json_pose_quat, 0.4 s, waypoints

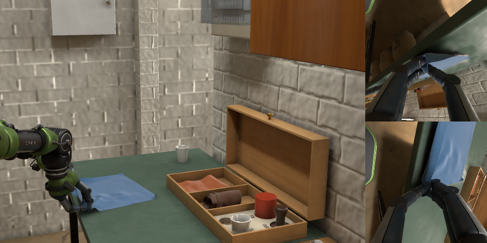R 296 -23 24, 58 28 -76, 69 32 65, 0, tips 0 -5 145, 12 2 148, -12 0 147. L 288 189 29, 63 -24 -74, 63 71 31, 0, tips 0 -1 144, 12 -3 148, -12 -3 147. Base. Camera 93 -1365 586, 35 91 -23, 93 -36 0
{"right": {"position": [0.296, -0.023, 0.024], "rotation": [0.182, 0.506, 0.791, 0.291], "gripper": 0.000, "thumb": [0.000, -0.005, 0.145], "index": [0.012, 0.002, 0.148], "middle": [-0.012, 0.000, 0.147]}, "left": {"position": [0.288, 0.189, 0.029], "rotation": [0.360, 0.380, 0.852, 0.021], "gripper": 0.000, "thumb": [0.000, -0.001, 0.144], "index": [0.012, -0.003, 0.148], "middle": [-0.012, -0.003, 0.147]}, "base": [0.000, 0.000, 0.000]}

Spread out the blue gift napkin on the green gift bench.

{"right": {"position": [0.296, -0.024, 0.028], "rotation": [0.183, 0.505, 0.792, 0.289], "gripper": 0.016, "thumb": [0.000, -0.019, 0.146], "index": [0.012, 0.018, 0.147], "middle": [-0.012, 0.017, 0.147]}, "left": {"position": [0.287, 0.189, 0.031], "rotation": [0.358, 0.380, 0.853, 0.025], "gripper": 0.019, "thumb": [0.000, 0.020, 0.146], "index": [0.012, -0.018, 0.146], "middle": [-0.012, -0.018, 0.147]}}
